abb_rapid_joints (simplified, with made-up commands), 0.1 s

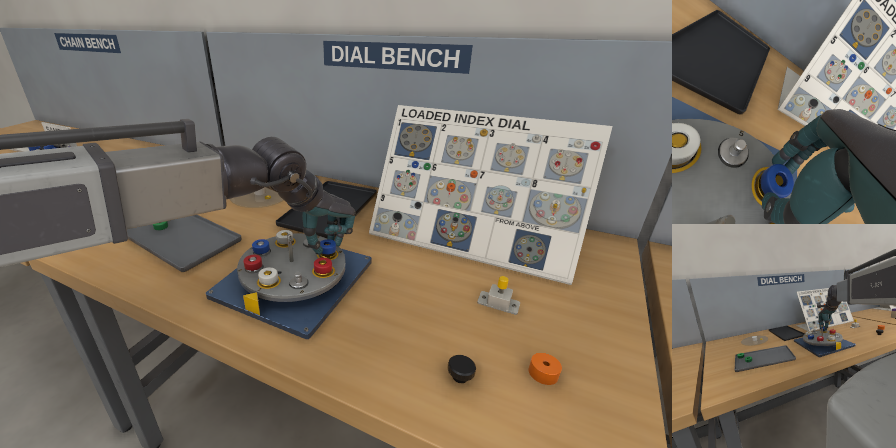R joints 22 83 106 8 -47 -13, 701 -226 70, 0 0 -100, 98 -22 0, 28, tips 15 25 122, 24 68 123, 6 69 123, -8 29 70, -17 31 63. Torso joints 618. Base. Camera 138 -590 494, 74 45 -50, 50 -86 -3
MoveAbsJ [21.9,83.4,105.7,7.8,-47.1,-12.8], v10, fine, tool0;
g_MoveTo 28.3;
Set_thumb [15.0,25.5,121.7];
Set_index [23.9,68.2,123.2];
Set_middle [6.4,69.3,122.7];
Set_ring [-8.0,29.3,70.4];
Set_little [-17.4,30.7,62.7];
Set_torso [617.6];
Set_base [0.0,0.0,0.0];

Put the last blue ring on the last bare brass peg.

MoveAbsJ [21.9,82.8,105.7,7.8,-46.4,-12.9], v50, fine, tool0;
g_MoveTo 14.0;
Set_thumb [15.0,28.5,121.7];
Set_index [22.9,66.2,123.2];
Set_middle [6.4,67.2,122.7];
Set_ring [-8.1,29.0,68.5];
Set_little [-16.6,31.2,61.9];
